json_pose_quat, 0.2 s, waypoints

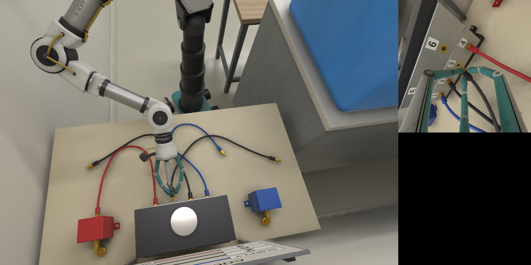R 607 -365 919, 73 -20 -65, -62 18 -76, 14, tips 0 -12 199, 12 7 199, -13 7 199. Base. Camera 731 -354 1716, -35 21 -91, 42 90 5
{"arm": {"position": [0.607, -0.365, 0.919], "rotation": [0.254, -0.548, 0.724, -0.333], "gripper": 0.014, "thumb": [0.000, -0.012, 0.199], "index": [0.012, 0.007, 0.199], "middle": [-0.013, 0.007, 0.199]}, "base": [0.000, 0.000, 0.000]}

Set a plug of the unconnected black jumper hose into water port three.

{"arm": {"position": [0.615, -0.367, 0.917], "gripper": 0.001, "thumb": [0.000, -0.011, 0.198], "index": [0.003, 0.003, 0.196], "middle": [-0.002, 0.003, 0.196]}}
